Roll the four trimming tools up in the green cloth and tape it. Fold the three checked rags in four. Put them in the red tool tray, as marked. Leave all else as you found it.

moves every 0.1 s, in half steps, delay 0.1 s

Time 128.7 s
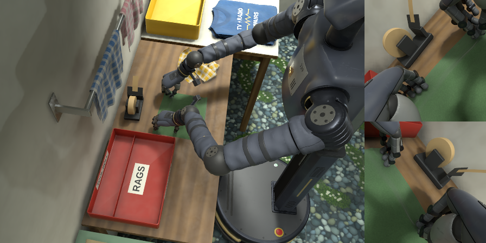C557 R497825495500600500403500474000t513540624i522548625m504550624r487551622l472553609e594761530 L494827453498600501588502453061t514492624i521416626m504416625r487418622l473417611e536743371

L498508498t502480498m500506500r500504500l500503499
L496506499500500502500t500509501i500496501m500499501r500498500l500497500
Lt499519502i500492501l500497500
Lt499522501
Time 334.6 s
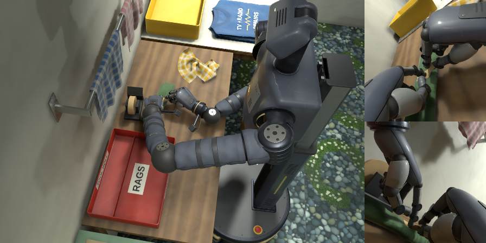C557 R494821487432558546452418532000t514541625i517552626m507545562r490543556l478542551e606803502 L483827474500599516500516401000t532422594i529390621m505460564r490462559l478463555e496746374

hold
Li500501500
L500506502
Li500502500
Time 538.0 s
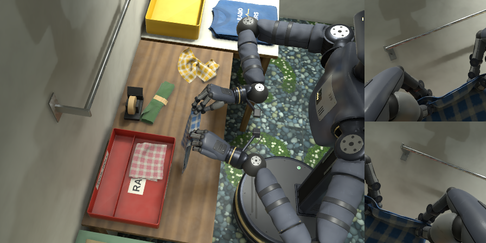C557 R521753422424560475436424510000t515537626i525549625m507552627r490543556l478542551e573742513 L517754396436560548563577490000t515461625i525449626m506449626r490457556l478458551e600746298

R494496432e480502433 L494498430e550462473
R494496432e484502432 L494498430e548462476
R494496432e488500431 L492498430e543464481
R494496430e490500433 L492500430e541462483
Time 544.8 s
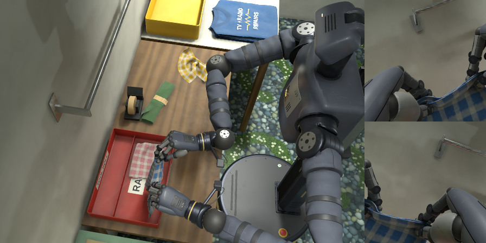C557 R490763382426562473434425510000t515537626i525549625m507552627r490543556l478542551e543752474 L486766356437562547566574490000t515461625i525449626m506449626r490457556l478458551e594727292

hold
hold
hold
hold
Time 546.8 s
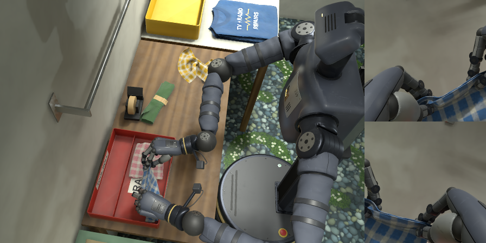C557 R478781384438573472422439513000t515537626i525549625m507552627r490543556l478542551e545757474 L474783358451573547578561487000t515461625i525449626m506449626r490457556l478458551e585744296

R472528504e501500496 L472528504
R473528506 L472526502
R475528505500500498500 L474532503500500498500
R474528503 L472530504e480536522
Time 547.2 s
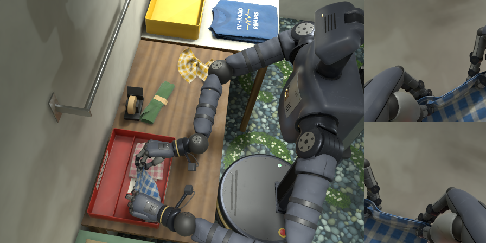C557 R471788385439574472421440513000t515537626i525549625m507552627r490543556l478542551e545758472 L467791359451574547579560488000t515461625i525449626m506449626r490457556l478458551e580754301

R472528504 L472528504e478530523
R470528504500500498500 L472526504e480530522
R471528506 L470526504498500498500e479532525
R473526506 L470526504e479532527
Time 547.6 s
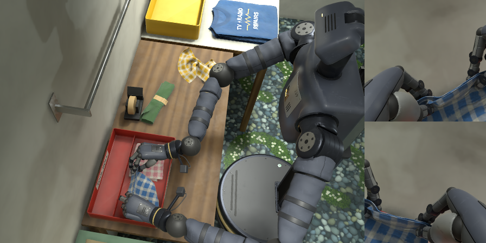C557 R465793386440575472420441513000t515537626i525549625m507552627r490543556l478542551e546759470 L462796360452574547579560487000t515461625i525449626m506449626r490457556l478458551e577759305

R474524503 L474524503
R478520504 L478520504
R486514503500500498500 L484514503
R490508502 L490508502
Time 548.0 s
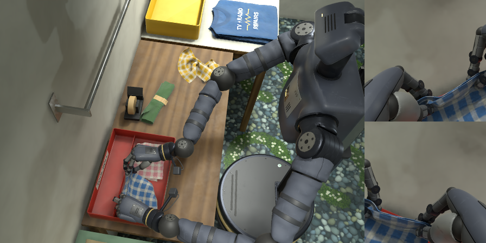C557 R460798387440575472420441513000t515537626i525549625m507552627r490543556l478542551e547760466 L456801361452575546580559487000t515461625i525449626m506449626r490457556l478458551e573765310

hold
hold
hold
hold
R504502501500500498500 L504502499499500496500
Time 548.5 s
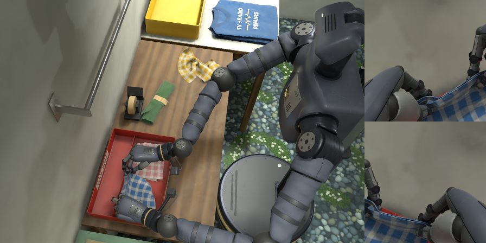C557 R459799387441575472420442513000t515537626i525549625m507552627r490543556l478542551e548760465 L455801361452575546580559487000t515461625i525449626m506449626r490457556l478458551e572767312

R508506498499500496500 L506504499499500494500
R514512497498498492500 L512508498498500492500
R520516496498498488500 L518514496500500488500
R522520496497500486500 L522518496499498484500
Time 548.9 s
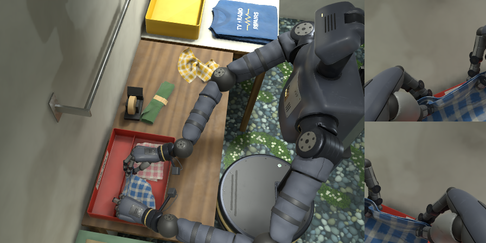C557 R461800386443577471418444513000t515537626i525549625m507552627r490543556l478542551e548761466 L457803360455577545582556486000t515461625i525449626m506449626r490457556l478458551e571764310

R524524495497500484500 L524518495496498482500
R524526495498500482500 L523522493496500482500
R520526498498500482500e500500502 L522522496496500482500e483448489
R520524496498500482500 L520524496496500482500e480450494
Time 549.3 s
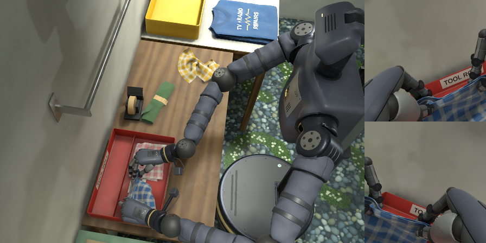C557 R466806385452582469412454514000t514537626i525549625m507552627r490543556l478542551e548763467 L462807359464582544588545486000t515461625i525449626m506449626r490457556l478458551e569753306

R516522497497500484500 L517520494497500484500e485456495
R512518498498500488500 L513518495498500488500e487474499
R508512498 L507510496498500492500e492484500
R504504499500500498500 Le496492501
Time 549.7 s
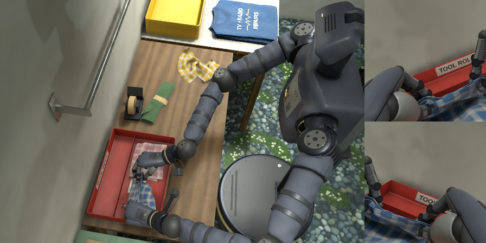C557 R470811384462587468408464515000t514537626i525549625m507551627r490543556l478542551e549763467 L466812358473587542592535486000t515461625i525449626m506449626r490457556l478458551e566745305

hold
hold
hold
R498494502500500498500 L500496502500500498500
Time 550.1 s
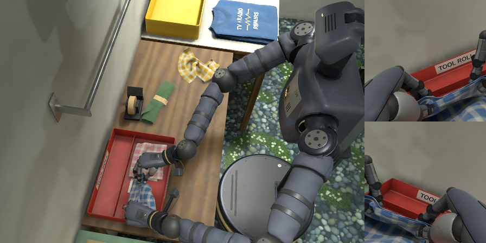C557 R470811384462587468407465515000t514537626i525549625m507551627r490543556l478542551e549763467 L466812358475587542593534486000t515461625i525449626m506449626r490457556l478458551e565744305

R498488502 L501490504501498496500
R500478502501500494500 L501478504501494496500
R502472500500500492500 L500474502499492494500
R500464500498498490500 L500466502498488492500e469412510
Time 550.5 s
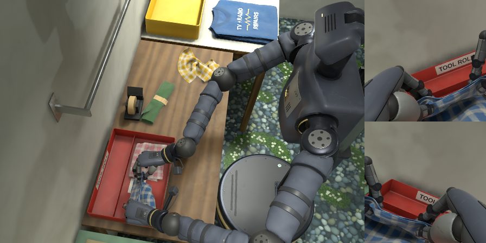C557 R470808384465588468406468515000t514537626i525549625m507551627r490543556l478542551e548762467 L466809358476588542594531489000t515461625i525449626m506449626r490457556l478458551e563738305

R500460502498498490500e491488508 L502464502498486488500e471410516
R502458502498500490500e488476509 L504464497498486488500e476414521
R504466499498500490500e487474505 L503466495498488490500e483428518
R502468500498500492500e487470505 L504470497500488492500e497452513
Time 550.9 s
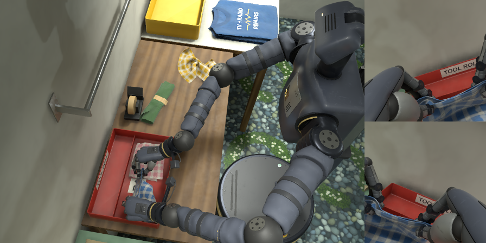C557 R471799384472590466404476514000t514537626i525549625m507551627r490543556l478542551e545757469 L467801358479590538597524498000t515461625i525449626m506449626r490457556l478458551e557717309

R502468500498500492500e485468505 L504470499500490492500e503468504
R504464501500500492500e485466505 L506468499498494492500e511476496
R506460501500500492500e489472504 L508464498498498492500e516482490
R510458500499500494500e491474506 L512460500501500494500e522484487
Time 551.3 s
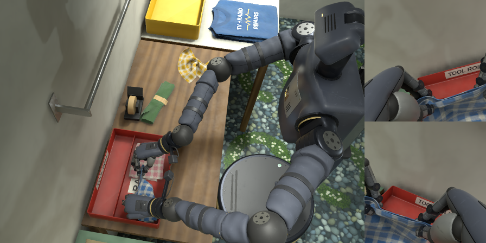C557 R472793384477591466403481515000t514537626i525549625m507551627r490543556l478542551e543752470 L468795358481591537598519503000t515461625i525449626m506449626r490457556l478458551e558712309

R516458499499500494500e488466509 L514456499501500494500e525484485
R518458498499500494500e488460511 L518458498499500494500e527486484
R520458498499500494500e489468508 L520458500499500494500e529488484
R522458499e493476507 L522458499501500494500e531490483
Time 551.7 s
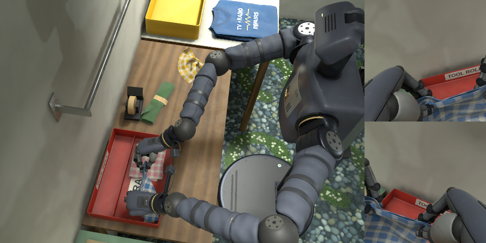C557 R475784384481592465402485515000t514537626i525549625m507551627r490543556l478542551e541745472 L471786358485592537599515503000t515461625i525449626m506449626r490457556l478458551e563709305

R522460499499500494500e493476507 L524460497501500494500e531494483
R522458498499500494500e493464506 L524460497501500494500e531500483
R524460497501500494500e493460506 L524462499e533508481
R522460498501500494500e495466505 L522460499499502496500e531514481
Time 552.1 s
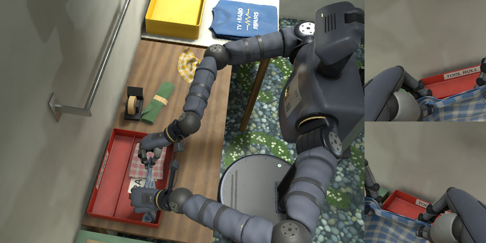C557 R481775383484592465402489515000t514537626i525549625m507551627r490543556l478542551e539736474 L477777357489592537599511504000t515461625i525449626m506449626r490457556l478458551e571709301

R522460499499500494500e495470505 L522460498499502494500e529518482
R522460499499500496500e495462505 L522460498501500494500e525520485
R522462498499500496500e497458505 L522462499501500494500e524516487
R522466498499500494500e498468502 L522466498e520518490
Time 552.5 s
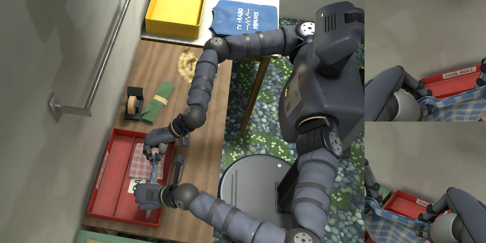C557 R485767383487593464401492515000t514537626i525549625m507551627r490543556l478542551e538731475 L481770357492592537600507503000t515461625i525449626m506449626r490457556l478458551e576712298

R518472498e498480502 L518472498499500496500e518516490
R512482500e498480502 L512482498
R506490501e500484500 L506490501
R502496502500500498500e498492502
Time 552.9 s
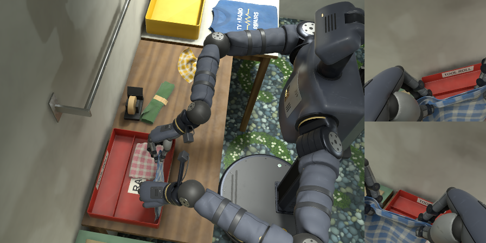C557 R488762382489593464401494515000t514537626i525549625m507551627r490543556l478542551e538725475 L485764356494593537600505503000t515461625i525449626m506449626r490457556l478458551e580715296

hold
L500500500
R500500500
hold
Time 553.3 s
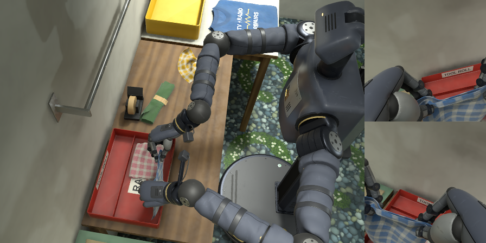C557 R489762383490593464401495515000t514537626i525549625m507551627r490543556l478542551e538724475 L485764356494593537600505503000t515461625i525449626m506449626r490457556l478458551e580714296

hold
hold
hold
hold
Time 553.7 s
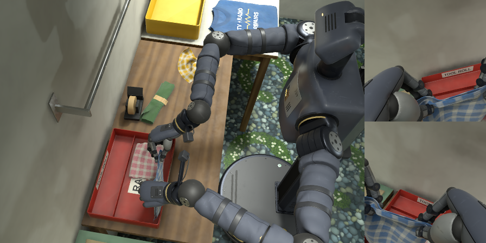C557 R489762382490593464401495515000t514537626i525549625m507551627r490543556l478542551e538724475 L485764356494593537600505503000t515461625i525449626m506449626r490457556l478458551e580714296

hold
hold
hold
hold
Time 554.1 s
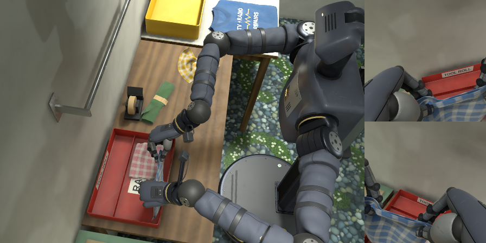C557 R489762382490593464401495515000t514537626i525549625m507551627r490543556l478542551e538724475 L485764356494593537600505503000t515461625i525449626m506449626r490457556l478458551e580714296

hold
hold
R500502502 L500502500e504510497
R500508502 L500506500e502514498
R498514502 L500514502502500500500
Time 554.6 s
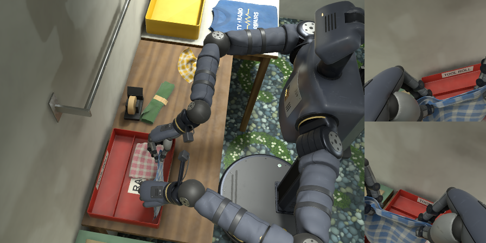C557 R489762383490593464401495515000t514537626i525549625m507551627r490543556l478542551e538725475 L485764356494593537600505503000t515461625i525449626m506449626r490457556l478458551e580715296

R496518503 L496516503
R495520503500500502500 L495520503
R492520502 L493518504
R488516502 L488514502
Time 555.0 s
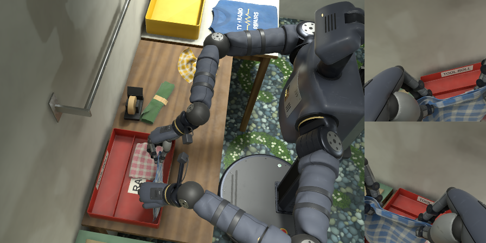C557 R488766383489593464401494515000t514537626i525549625m507551627r490543556l478542551e538727475 L484768357494592538600505503000t515461625i525449626m506449626r490457556l478458551e578716296

R482510504 L482510502
R476506505 L476508503e477506509
R472506504 L473504506
R472506504 L472508504
